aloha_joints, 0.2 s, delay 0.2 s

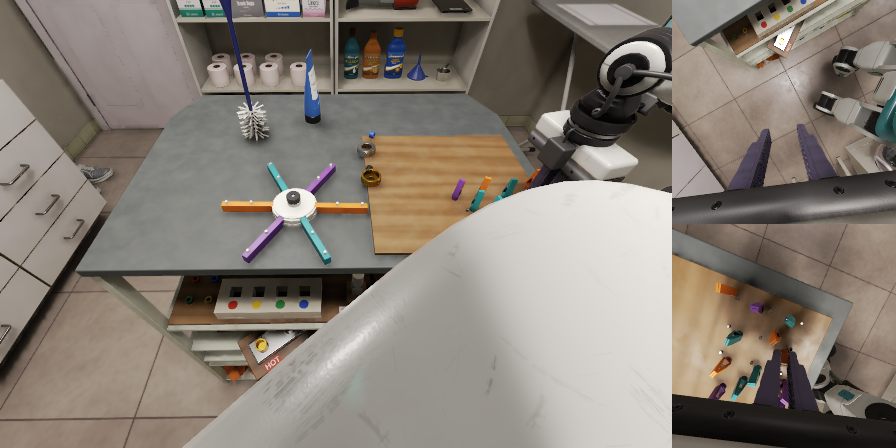R joints 86 131 -89 123 -89 87 -68, 158 -548 48, 0 0 -100, -87 48 0, 10. L joints 102 47 -78 120 108 -104 14, 359 180 177, 0 0 -100, -88 -48 0, 40. Torso joints 365. Base. Head -42 50. Camera 127 -52 450, 47 -43 -77, -67 -74 0
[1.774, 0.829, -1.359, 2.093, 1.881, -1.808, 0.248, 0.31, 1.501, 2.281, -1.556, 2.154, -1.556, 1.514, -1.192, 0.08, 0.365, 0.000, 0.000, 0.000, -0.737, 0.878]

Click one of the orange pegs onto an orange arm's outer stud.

[1.774, 0.830, -1.359, 2.093, 1.881, -1.808, 0.247, 0.31, 1.497, 2.281, -1.519, 2.156, -1.535, 1.541, -1.189, 0.00, 0.365, 0.000, 0.000, 0.000, -0.735, 0.878]
